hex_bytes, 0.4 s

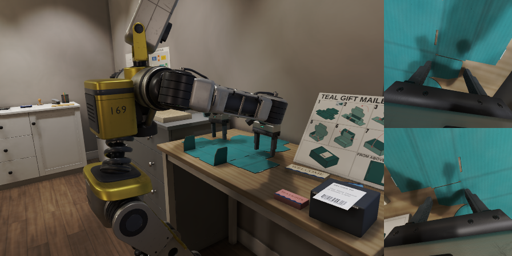R 298 356 1062, -4 100 5, -54 -6 84, 78. L 130 359 1319, 2 100 -5, -54 6 84, 78. Base. Camera 386, -1 23 97, 100 4 0

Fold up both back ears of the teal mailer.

7F37F689F8128037FF4347F980A89C800800800434800800800
